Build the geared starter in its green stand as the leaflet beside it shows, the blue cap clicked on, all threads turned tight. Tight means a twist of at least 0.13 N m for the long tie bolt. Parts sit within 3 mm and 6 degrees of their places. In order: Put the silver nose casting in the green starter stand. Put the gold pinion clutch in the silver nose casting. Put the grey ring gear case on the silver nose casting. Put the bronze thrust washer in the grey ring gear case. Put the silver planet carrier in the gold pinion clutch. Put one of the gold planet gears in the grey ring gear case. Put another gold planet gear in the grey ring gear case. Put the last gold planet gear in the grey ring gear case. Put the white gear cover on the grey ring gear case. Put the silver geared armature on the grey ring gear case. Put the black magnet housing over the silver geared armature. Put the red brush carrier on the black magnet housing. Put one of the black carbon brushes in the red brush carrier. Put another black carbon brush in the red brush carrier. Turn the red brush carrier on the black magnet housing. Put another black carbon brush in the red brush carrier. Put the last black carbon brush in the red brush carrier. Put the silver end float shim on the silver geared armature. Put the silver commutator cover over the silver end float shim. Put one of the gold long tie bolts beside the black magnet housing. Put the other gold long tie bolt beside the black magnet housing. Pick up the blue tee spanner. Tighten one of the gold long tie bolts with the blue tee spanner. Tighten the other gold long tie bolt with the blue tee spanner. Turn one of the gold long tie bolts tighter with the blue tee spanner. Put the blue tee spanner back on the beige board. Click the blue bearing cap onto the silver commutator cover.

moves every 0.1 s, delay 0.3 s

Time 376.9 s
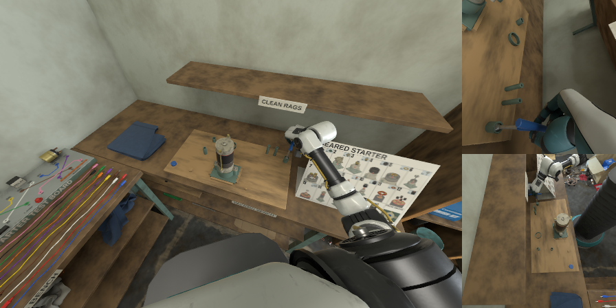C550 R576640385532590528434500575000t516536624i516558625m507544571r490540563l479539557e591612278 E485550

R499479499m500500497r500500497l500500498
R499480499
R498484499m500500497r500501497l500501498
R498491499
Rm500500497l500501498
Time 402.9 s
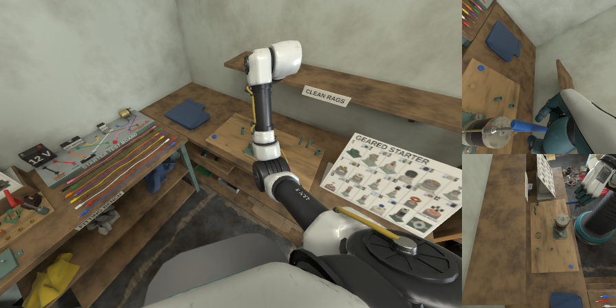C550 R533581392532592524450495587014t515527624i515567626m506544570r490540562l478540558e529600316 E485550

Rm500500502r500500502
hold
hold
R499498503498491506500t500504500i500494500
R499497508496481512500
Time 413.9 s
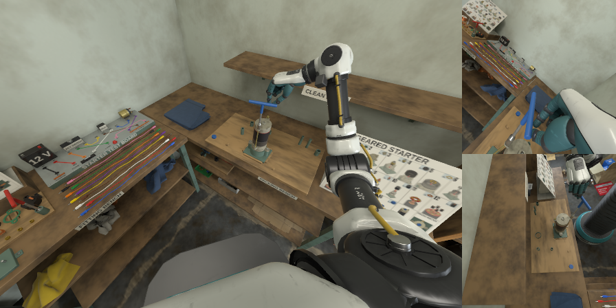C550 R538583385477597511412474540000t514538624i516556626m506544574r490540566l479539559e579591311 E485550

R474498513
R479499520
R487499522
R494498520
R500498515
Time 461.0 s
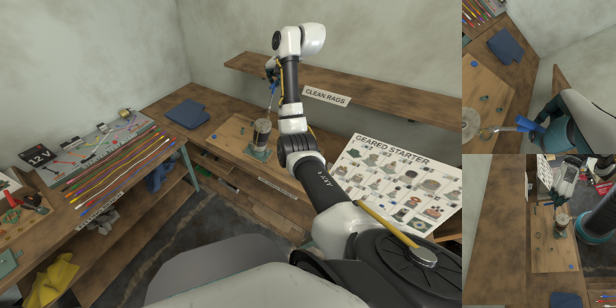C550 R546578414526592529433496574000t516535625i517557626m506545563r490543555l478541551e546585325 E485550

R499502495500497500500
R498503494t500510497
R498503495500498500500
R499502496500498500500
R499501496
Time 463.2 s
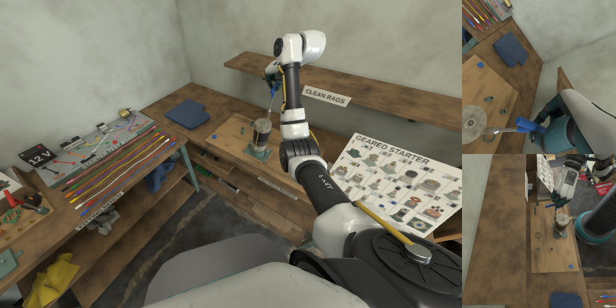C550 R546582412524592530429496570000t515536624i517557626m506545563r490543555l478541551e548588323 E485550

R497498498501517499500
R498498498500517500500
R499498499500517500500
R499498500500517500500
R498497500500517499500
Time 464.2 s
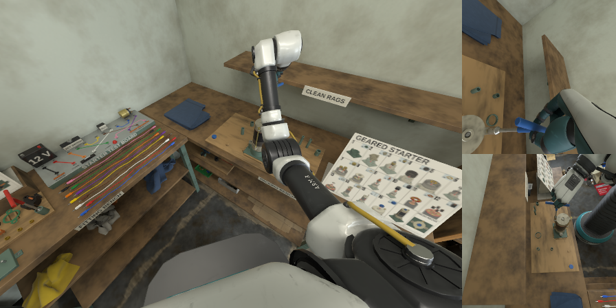C550 R545582412536592515471496596000t515535624i516557626m506545563r490543555l478541551e535588323 E485550

hold
hold
hold
R499499499500499500500
R499499498500498500500
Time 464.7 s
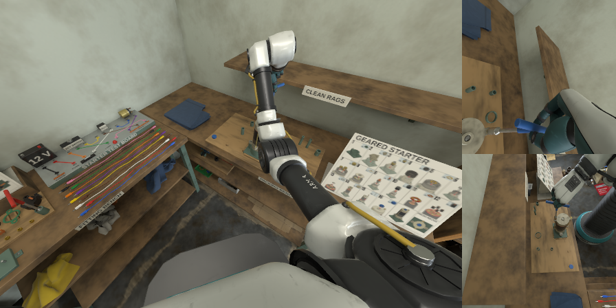C550 R545583412537592512480495598001t515535624i516556625m506545563r490543555l478541551e533588323 E485550

R500500498500497500500
R500500498500497500500
R500500498500497500500
R499499498500497500500
hold
R498498499500499500500
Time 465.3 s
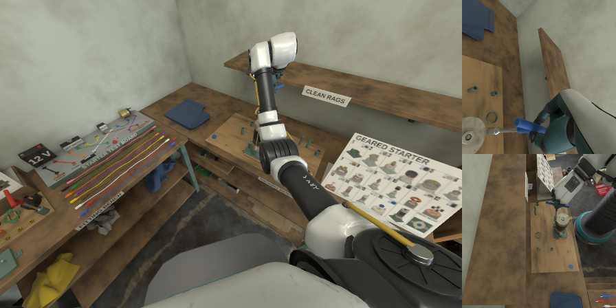C550 R546584412537592513476496597001t515535624i516556625m506545563r490543555l478541551e534589322 E485550

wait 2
R499498498
Rt501505499i501496499
Rt499500500i500499500
Rt500498500i500502500
Rt500496500i499504500
Rt501492499i499510499m500500502r500499502l500499501
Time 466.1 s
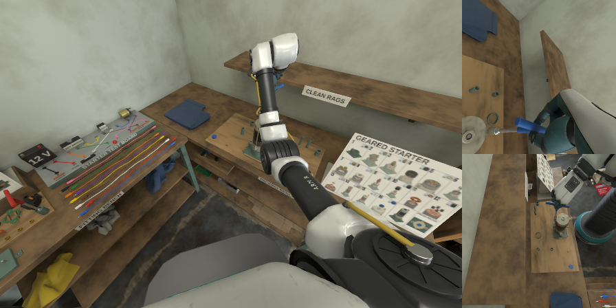C550 R545584412536592514473496596002t515534625i516557626m506545563r490543555l478541551e535589322 E485550

Rt500493500m500500504r500496503l501497503
Rt500496500i500505500m500499504r500499505l501498505
Rm500499507r500499504
R499492498t500501500r500500506
R499480498m500501504l500500502
R499476499m500500502r500500504
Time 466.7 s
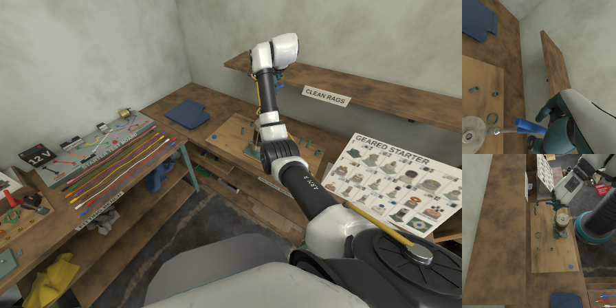C550 R545584412536592514473496596014t515526624i515567625m507544567r490541559l479539554e535589322 E485550

R499483499m500500502r500500502l500500502
hold
Rl501500502
hold
R500498499500498501500t500505500i500495500
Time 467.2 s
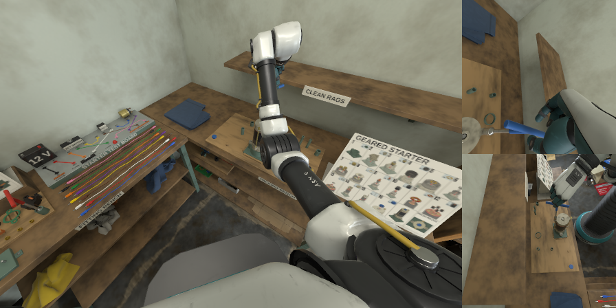C550 R545577412536592514474496596013t515527624i516567625m507544573r490540566l478539558e534585324 E485550

R502498502500492506500
R504498506500485512500t500505500i500495500
R506497509500480515500t499505500i500495500
R505497509500479516500i500495500
R504497509500479517500t500504500i501495500
R504497509499479517500t501503499i501496499
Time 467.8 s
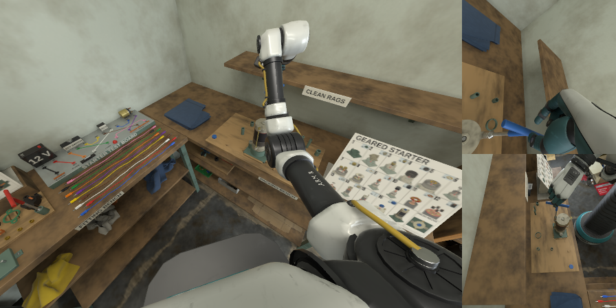C550 R546578414527595517464494593006t515532624i516562626m507544574r490540566l479539559e540584325 E485550

R504497510499479517500t501506498i501494498m500500497r500500497l500500498
R504498510500480516500i501495498l500500497
R503503506501487511500t500504499m500500497r500500497
R501508501501495505500t499498501i499503501m500500503r500500502l500500502
R499511498t500499500i499500500m500500503r500500502l500500502
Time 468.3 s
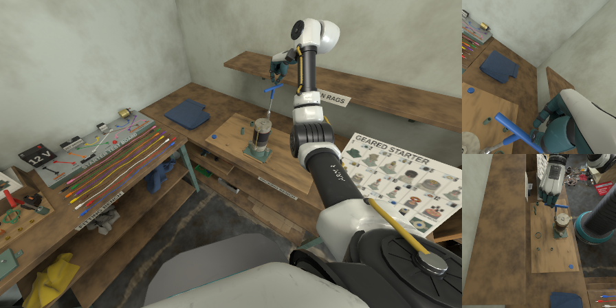C550 R547578420494598519436482575000t515538624i517554625m507544573r490540565l479539559e555575327 E485550

R500510497t500502499i500498499m499500500r500501500l500501500
R505505496t500500501i500501500m500500501r500500501l500500501
R510501494t500503500i500498500m500500499r500500499l501500499
R514498491m500500497r500500497l501501498
R515498487t500503499r500500497l501500497
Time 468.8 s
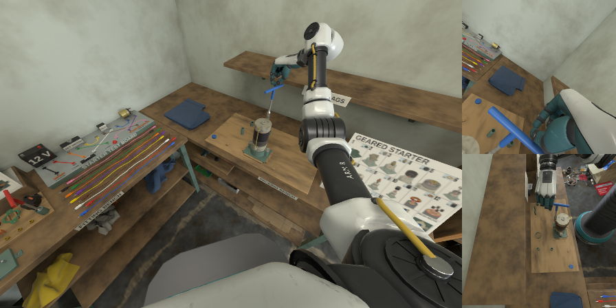C550 R547582421482597518430474567000t515539623i517553624m506544573r490541565l478539558e559573327 E485550

R513498480t500497501i500503501m500500503r500500502l500500502
R510498475m500499503r500500502l500499503
R502498471m500500502r500500502l500500502
R493499469m500500501r500500502l500500501
R483499472
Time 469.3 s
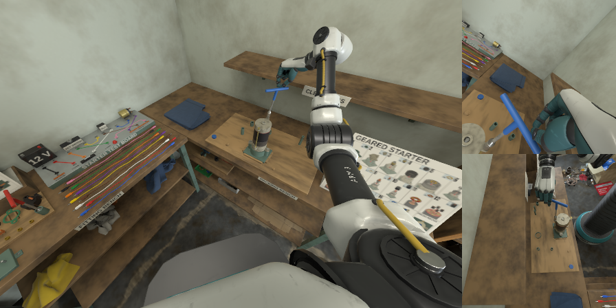C550 R554582417482597518431474567000t515540624i516554625m506544571r490540563l479539557e566577324 E485550

R476499478
R470498489
R467498498
R470498509
R475499518i499500500
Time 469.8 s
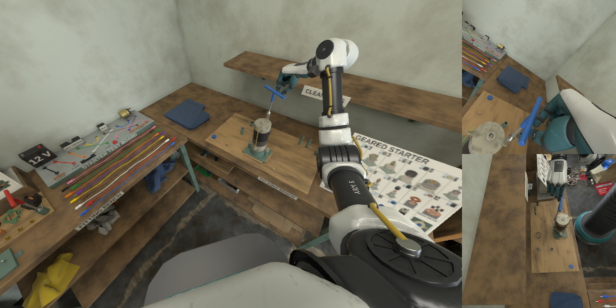C550 R548583403482597519431474567000t515538625i516556626m506543574r490540566l479539559e572590316 E485550

R484498525
R494498528i499500500
R505498528
R515498525
R523498517
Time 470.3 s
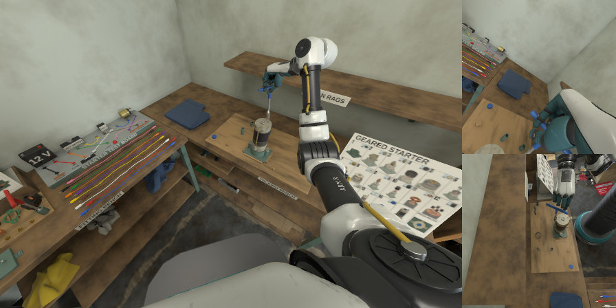C550 R537583411482597518431474567000t515538625i516556626m506543574r490540566l479539560e558585323 E485550

R528497509i500501500
R530498498
R529497489
R522498479t499500500
R514498472
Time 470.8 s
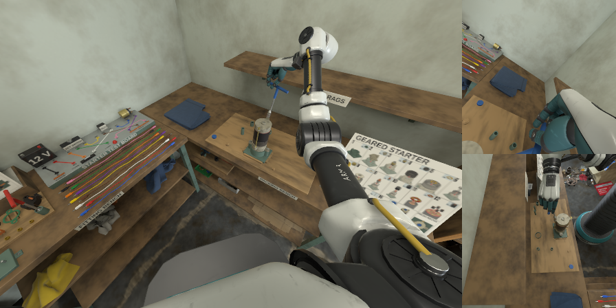C550 R545583421482597518430475567000t516538625i516556626m506543574r490540566l479539560e558575326 E485550

R504499468t499500500i500499500
R494499467
R483499472
R475498478
R470498489
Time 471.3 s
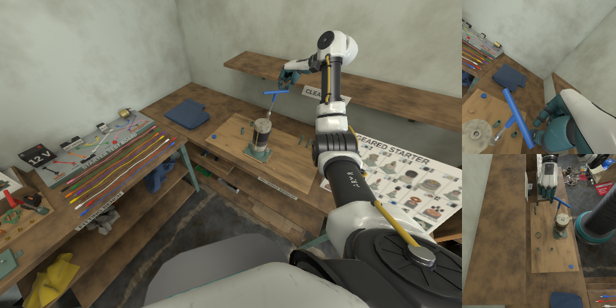C550 R555583411482597519431474567000t515538624i516556626m506543574r490540566l479539560e570582320 E485550

R468498499
R470499509
R475499517i500501500
R484498524
R493498528
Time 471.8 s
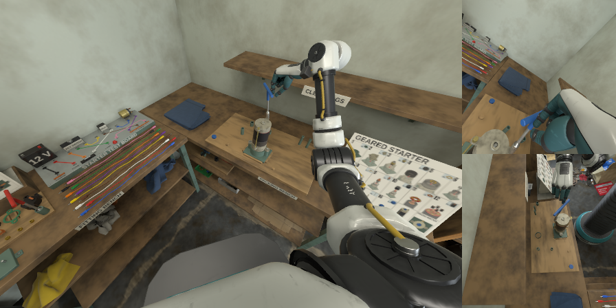C550 R544583404482597519431474567000t514538624i516555626m506543574r490540566l479539560e569590317 E485550

R505498528
R514498525
R523497518
R528497509
R530497498
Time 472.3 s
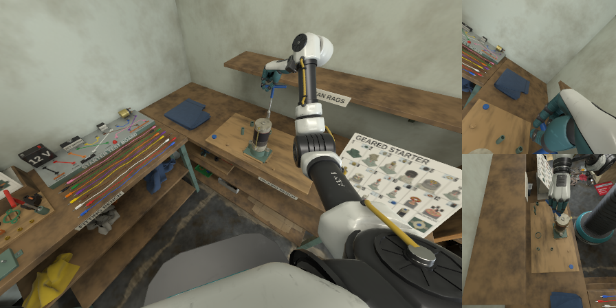C550 R539583417482597518430475567000t514538624i516556625m506543574r490540566l479539560e557579325 E485550

R529498488
R523499479
R515499472t500499500
R504498469
R494498468
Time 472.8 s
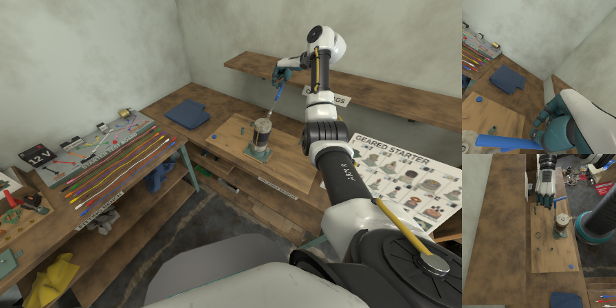C550 R552583418482597518431474567000t515539624i516556626m506543574r490540566l479539560e565577324 E485550

R483498472t500499500
R476499478
R474499487
R477499494
R485498498i500499500
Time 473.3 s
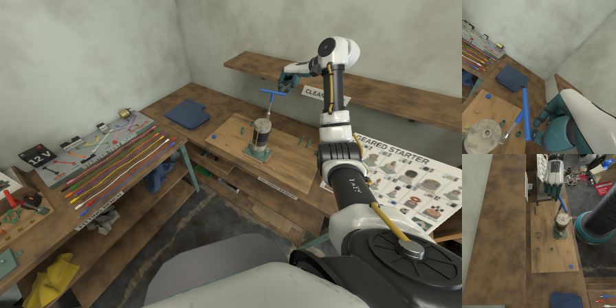C550 R552583406482597519431474567000t515538624i516556626m506543574r490540566l479539560e573587317 E485550

hold
hold
R500498498
hold
hold
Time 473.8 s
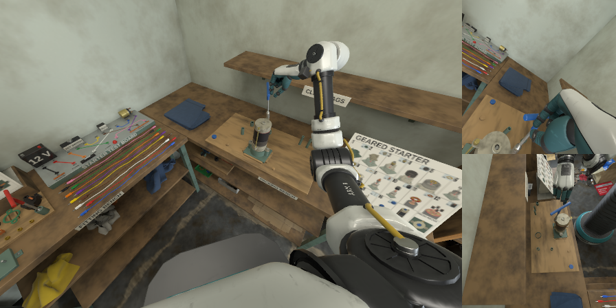C550 R544583403482597518431474567000t515538624i516555626m506543574r490540566l479539560e570591316 E485550

R494498500
R489498502
R485498506
R484498510i500501500
R486498516
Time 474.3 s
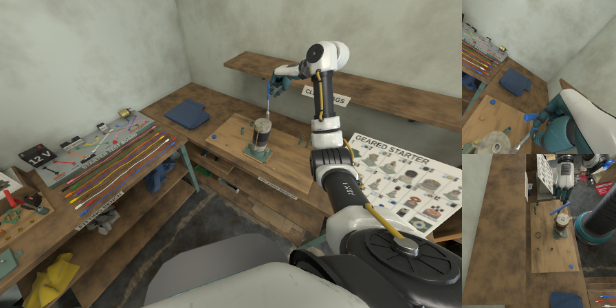C550 R544583403482597518431474567000t515538624i516555626m506543574r490540566l479539560e569591317 E485550

R489498521
R496498525
R503498527
R513498524
R520498518
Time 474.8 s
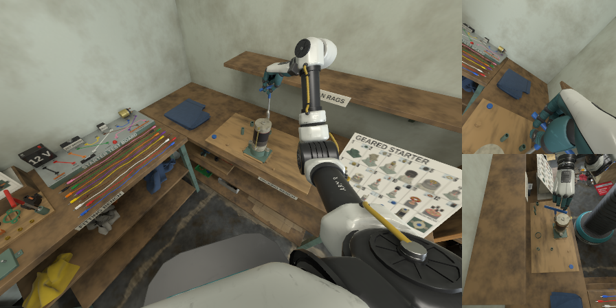C550 R537583411482597518431474567000t515538624i516555625m506543574r490540566l479539560e558585323 E485550

R527498509
R529498501
R529497491t499501500
R524498483
R517499475
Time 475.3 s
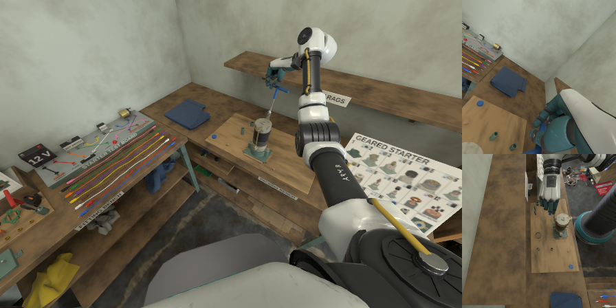C550 R546583421482597518430474567000t516538624i516556625m506543574r490540566l479539560e560574326 E485550

R509499470t499499500
R498498469
R488498470
R479498476
R473499483
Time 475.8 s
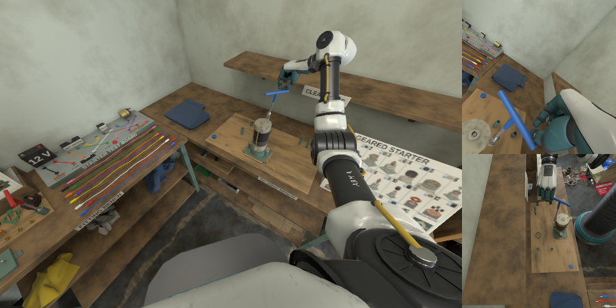C550 R555583413482597519431474567000t515539624i516556625m506543574r490540566l479539560e570581321 E485550

R470499493t501499500
R469499502
R473498512
R478498520
R487498525t500501500
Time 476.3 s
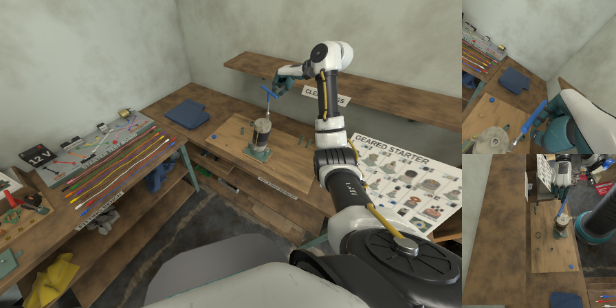C550 R546583403482597519431474567000t514538624i516556626m506543574r490540566l479539560e571591316 E485550

R496498527
R507498526
R516498523
R523498516
R527497508
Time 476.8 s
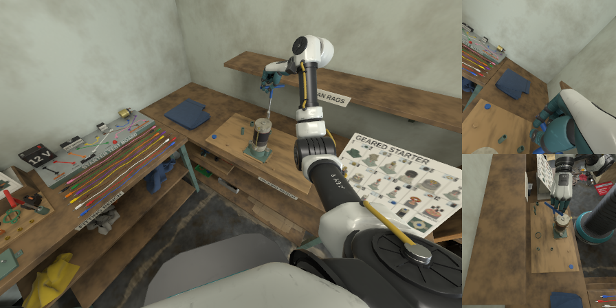C550 R537584413482597518430475567000t515538624i516555625m506543574r490540566l479539560e558585323 E485550

R528497498
R528497489t499499500
R522499480t499499500
R516499473
R505499469t499499501
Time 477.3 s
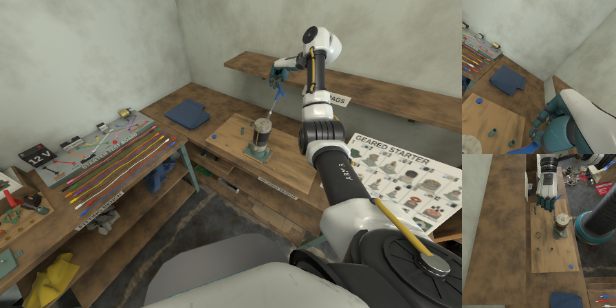C550 R550583420482597518431474567000t516539624i516556625m506543574r490540566l479539560e562575325 E485550

R495498469
R485498472
R478498477t500499500
R472499486
R469499495
